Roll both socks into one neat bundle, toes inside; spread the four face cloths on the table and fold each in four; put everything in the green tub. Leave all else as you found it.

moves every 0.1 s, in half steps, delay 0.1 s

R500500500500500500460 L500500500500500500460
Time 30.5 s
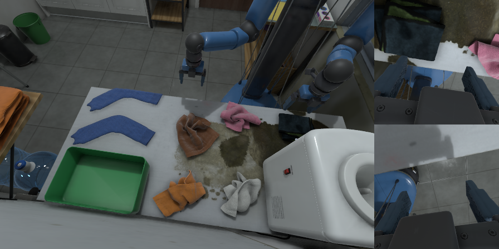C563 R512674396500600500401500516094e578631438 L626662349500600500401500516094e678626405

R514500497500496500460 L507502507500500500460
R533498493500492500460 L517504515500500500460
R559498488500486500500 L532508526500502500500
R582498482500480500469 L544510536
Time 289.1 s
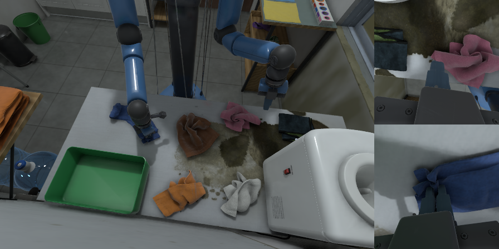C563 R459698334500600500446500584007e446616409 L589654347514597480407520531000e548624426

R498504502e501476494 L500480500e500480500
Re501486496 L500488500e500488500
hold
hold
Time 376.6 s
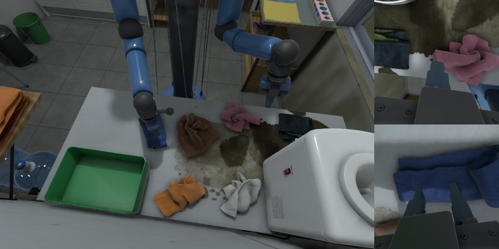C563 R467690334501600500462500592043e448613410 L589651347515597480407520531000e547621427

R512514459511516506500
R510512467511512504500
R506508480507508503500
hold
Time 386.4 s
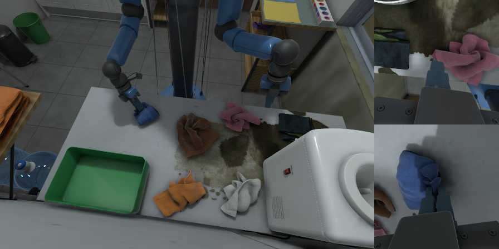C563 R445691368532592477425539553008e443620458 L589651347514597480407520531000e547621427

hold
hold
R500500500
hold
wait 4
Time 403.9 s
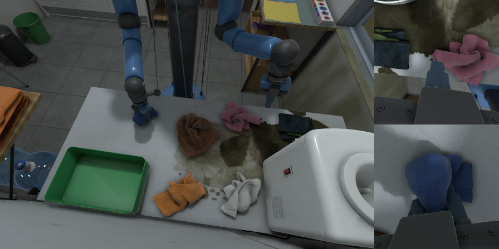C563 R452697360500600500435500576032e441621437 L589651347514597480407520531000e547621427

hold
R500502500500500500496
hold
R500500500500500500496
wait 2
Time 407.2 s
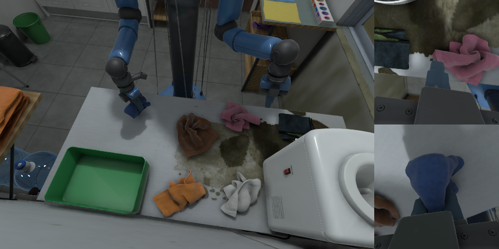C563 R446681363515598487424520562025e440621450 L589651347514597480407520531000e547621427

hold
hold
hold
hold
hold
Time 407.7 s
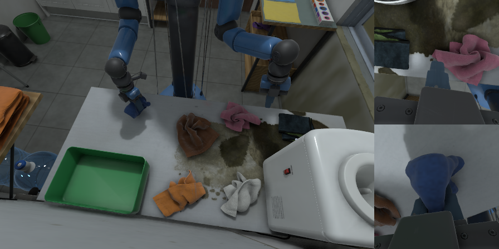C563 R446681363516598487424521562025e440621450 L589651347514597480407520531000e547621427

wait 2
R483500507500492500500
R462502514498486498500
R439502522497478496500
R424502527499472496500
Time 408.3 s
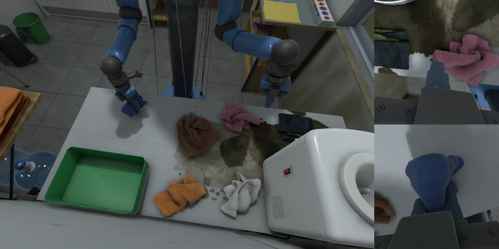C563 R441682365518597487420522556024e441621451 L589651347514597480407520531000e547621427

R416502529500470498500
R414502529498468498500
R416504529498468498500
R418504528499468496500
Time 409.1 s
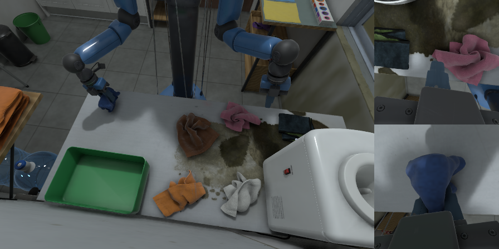C563 R408684377528596494406528518024e440621445 L589651347514597480407520531000e547621427

R463520509500496498500
R465522509500496498500
R467522507500498502500
R469520506502498508500
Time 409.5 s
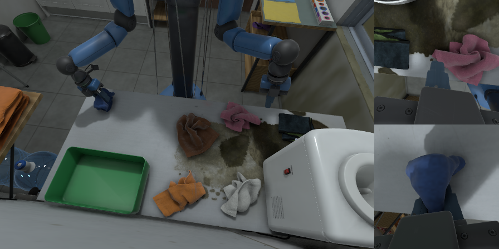C563 R399689379529596495406530515024e435621440 L589651347514597480407520531000e547621427

R471516506502498510500
R470514504500500512500
R470516504500500512500
R469516506503500514500
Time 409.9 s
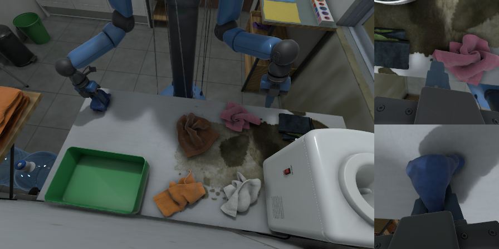C563 R392693380521598496404522515024e434621439 L589651347514597480407520531000e547621427

R468514504503500516500
R472512503503500518500
R476508505501500516500
R482506503500500512500
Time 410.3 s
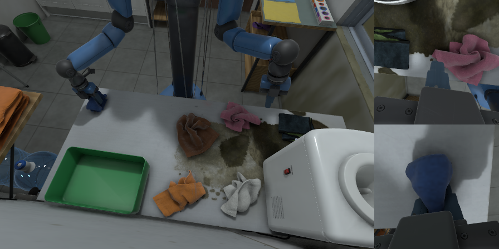C563 R387696381511599498402511516024e434621439 L589651347514597480407520531000e547621427

R492502502502500508500
R498502500
hold
hold
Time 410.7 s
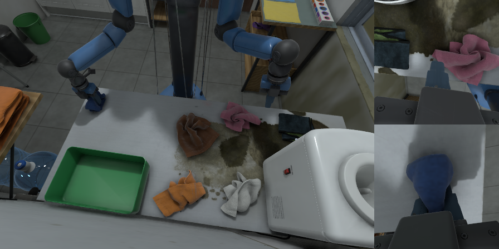C563 R385696381507600499402507516024e434621439 L589651347514597480407520531000e547621427

hold
R500500500500500500540
R500500500500500500540
R500500500500500500540
R498502500500500500540
R498502500500500500540
R500500500500500500540
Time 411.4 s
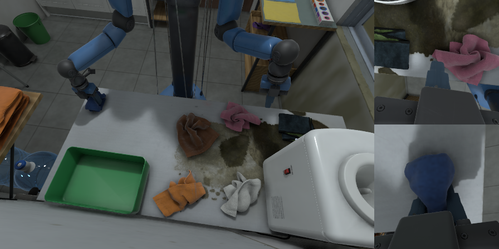C563 R385696381507600499402507516037e434621439 L589651347514597480407520531000e547621427

R500498500500498500539
hold
R500500500
hold
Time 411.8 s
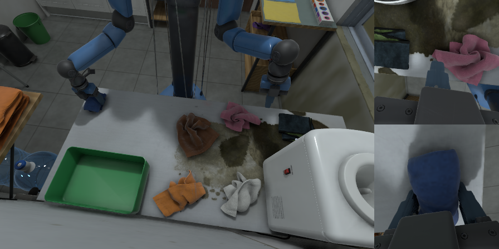C563 R385696381507600499401507515065e434621439 L589651347514597480407520531000e547621427

hold
hold
hold
hold
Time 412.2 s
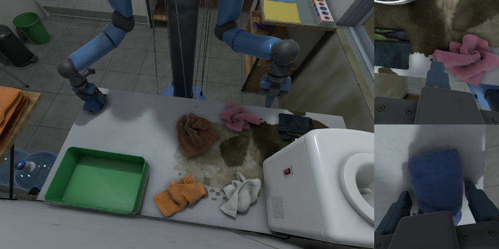C563 R385696381507600499401507515090e434621439 L589651347514597480407520531000e547621427

hold
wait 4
L492504500500508500530
R500498500 L482508502502516500500
R500492500 L472514502504526499500
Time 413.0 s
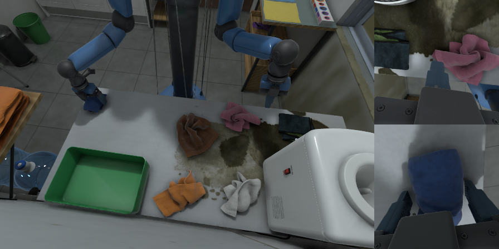C563 R385696381507600499401507515090e434621439 L588652347514597479408520533000e547621427

R500482500500500502500 L466518503504532497500
R500472502500498502500 L462520503504536497500
R502464502 L462518501504536499500
R504462499500498502500 L462518501506536499500
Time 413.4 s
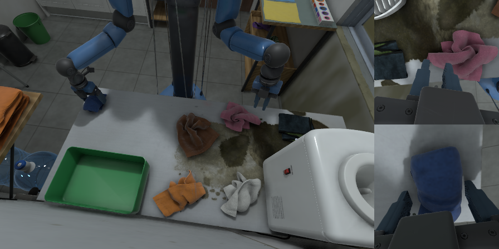C563 R385693381506600499401506515090e435621440 L581655347511597479418521553030e546621430

R508464498500496502500 L462520501505536497500
R518470498500494502500 L462520501504536497500
R534478495500492502500 L462518503504536499500
R553484490498482502500 L462518503504536499500
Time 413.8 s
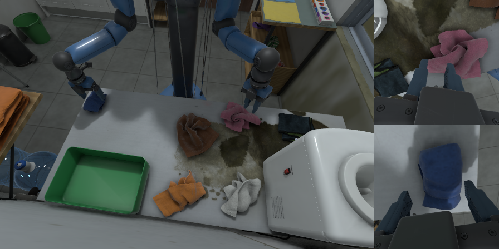C563 R387685381505600499401505512090e437621442 L572660347507598481436520575030e545621433

R571486488499472504500 L462520503504536499500
R587486485499466506500 L464520503504536499500
R595488483499466504500 L464518501504536499500
R597490483499468504500 L462518501504536499500
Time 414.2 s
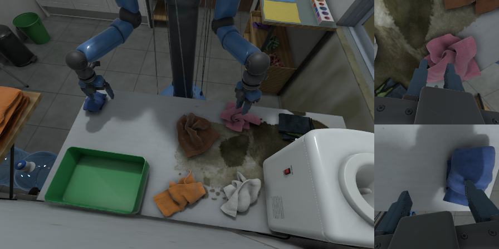C563 R402681378501600499400501493090e441621448 L564664348503598482459517590030e545621435

R596492481499468504500 L462520503505536497500
R596494481499468504500 L462520503505534497500
R596494481499470504500 L462518503504534499500
R598498483498472502500 L464518503504536499500
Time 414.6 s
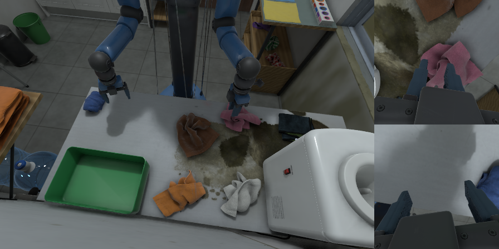C563 R426679374496600498406496466090e441621454 L555669349500599486489514598030e546621436

R600500482498472502500 L464518503504536499500
R600504482500474500500 L466518503504536499500
R598508483500476498500 L466518503504536499500
R598510481500476498500 L468516502504536499500
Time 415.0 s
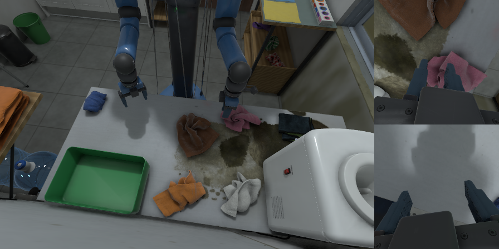C563 R445679371494600497414494450090e439621452 L548673350498599489513511599030e546621436

R600510482500476498500 L472514503506536499500
R600510482500476498500 L474514503504536497500
R600512482502478498500 L476514503504534497500
R600512482502478498500 L474516503504526499500
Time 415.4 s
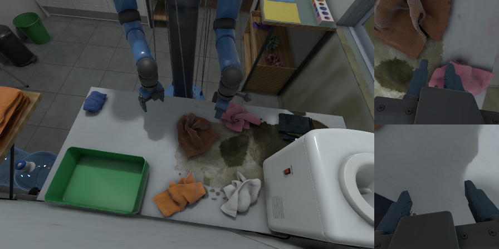C563 R466682367495600496425493435090e441621444 L541676350497600493540507591030e547621434

R600512482500476498500 L470518502502518500500
R600510482500476498500 L470526502500512500500
R597510483500478498500 L474530503500510500500
R578508484500482498500 L482526503500508502500
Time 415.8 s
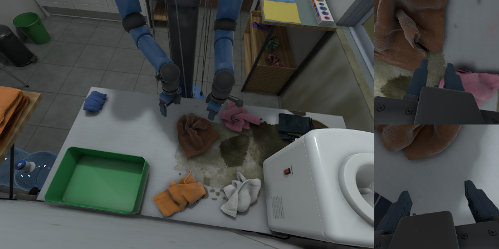C563 R488684363496600496437494422090e448620433 L535681351498600495554505584030e547621433

R555506489500488500500 L488520502500506502500
R530502496500494500500 L494512501
hold
hold
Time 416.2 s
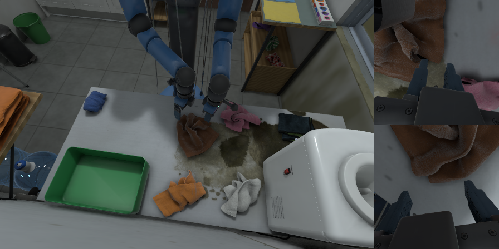C563 R501686360496600495445494417090e455618426 L532685351497600496558505582030e547621432

hold
hold
R500500498
hold
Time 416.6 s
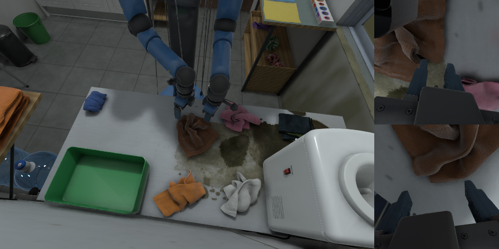C563 R501686361497600495445494417090e455618427 L532685351497600496558505582030e547621432

hold
R498500500
hold
hold
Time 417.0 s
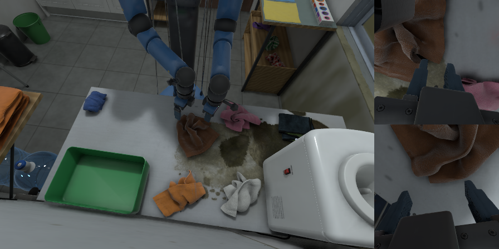C563 R501686360497600495445494417090e455618426 L532685351497600496557505582030e547621432

R500504500500500500460 L500504500500502500500
R502508500500502500460 L498510500498502500500
R502512500500502500460 L498516500498502500500
R500516500498504500500 L498520500498502500500
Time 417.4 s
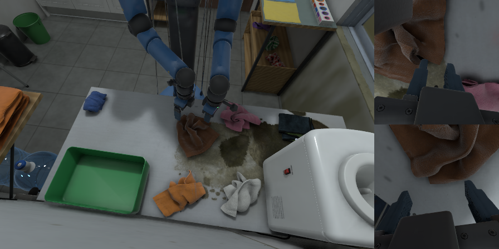C563 R501688360496600495444494417078e455618426 L532687351496600495558506581030e547621433

R500518500498504500460 L498520500498504500500
R500518500498504500466 L498520502498504502500
R502518500498504500500 L498520500498502502500
R502520502 L500522500498502500500
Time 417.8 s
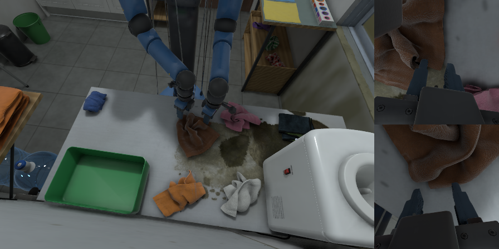C563 R501691360496600494442493419050e455618426 L532691351495600494560508580030e547621433

R500520500498502500500 L500520500498502500500
R500520500 L500518500
R500518500 L500518500
R500518500 L500516500
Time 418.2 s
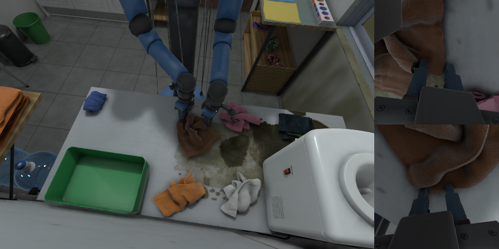C563 R501696360495600493441492420030e456618425 L532696351495600493561509579030e547621433

R498516500 L500514500
R500510500 L500510500
R500504500
hold
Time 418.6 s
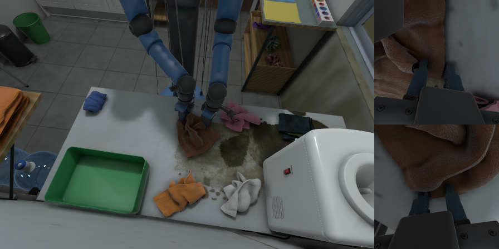C563 R501698360495600493441492420030e456617425 L531698351495600493561509579030e547621432

hold
R500502500502500502490 L500504500502500500490
R500502500502500502490 L500504500502500500490
R500502500500500500490 L500502502500500500490
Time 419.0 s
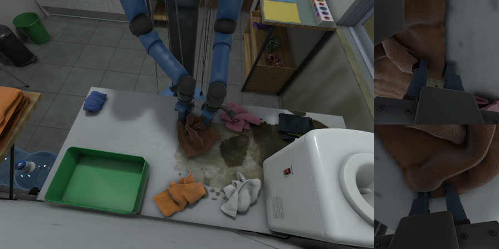C563 R501699360495600494441492420030e457617424 L531698351495600493561509579030e547621432

hold
R500502500500500500490 L500504502502500500490
R500502500502500500490 L500504502502500500490
R500502500502500500490 L500504502502500500493
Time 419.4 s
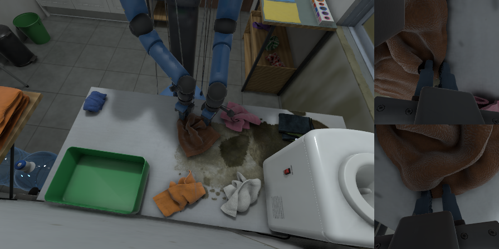C563 R501698360495600493441492420021e457617424 L531698351495600492561509579011e547621432

R498502500500500500490 L500504502502500500495
R498504502500500500494
R500504502500500500494
R500502502502500500494
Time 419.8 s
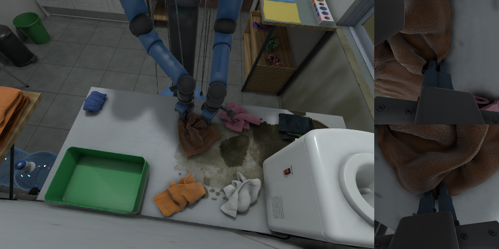C563 R501698360495600493441491420011e457617425 L531698351495600492561509579005e547621432

hold
hold
hold
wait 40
R496490499498496502500 L502492500500496500500
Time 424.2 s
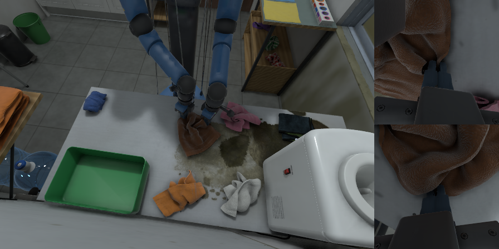C563 R501698360495600493441492420004e457617425 L531698351495600492561509579005e547621432

R489476496495494503500 L503476495496494503500
R484458493493492505500 L504458491493490505500
R482444493491488506500 L506444489491486506500
R482438491489488506500 L506438487491486506500
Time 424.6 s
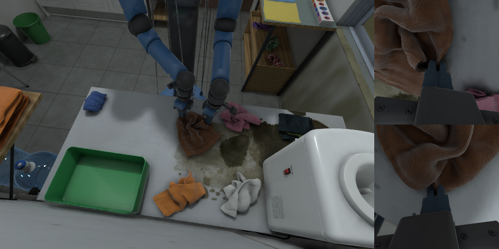C563 R499691359493599489446487417004e455618427 L532692349493599488556514582004e547621434

R482438489489488506500 L503438483489488506500
R480432482487486507500 L500432482487486507500
R477424474483486507500 L500424478485484507500
R475418468481484508500 L497416474481484508500
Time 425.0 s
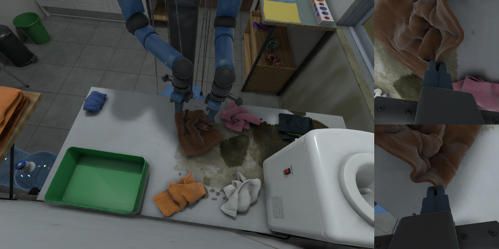C563 R494677356490597478455476414004e451619431 L533677346490597478546524586004e547621438

R473414467482484510500 L497414472481484508500
R475412464481484508500 L497412472481484508500
R475412464481484508500 L495412473481482508500
R468414463481482508500 L488414472481482508500
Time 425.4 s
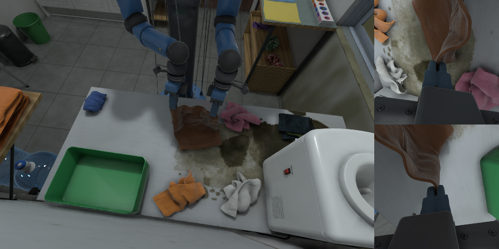C563 R489658349488592464468462413004e449620433 L532657340488592463533539586004e548621439

R462416465481482508500 L482416473481484508500
R453422469483488507500 L468422474483488505500
R444428472487492505500 L454428474487490505500
R434436476488492502500 L442434477490492502500
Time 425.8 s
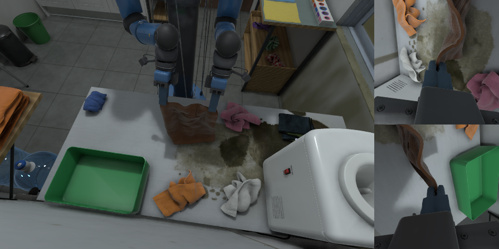C563 R479639341488586451479449416004e448620433 L527639334488586450521552583004e548621436

R426442478488494502500 L433440479490494502500
R422444479490494502500 L429444479490494502500
R423446481490494502500 L427448482490494502500
R419454483490496502500 L421454483490496502500
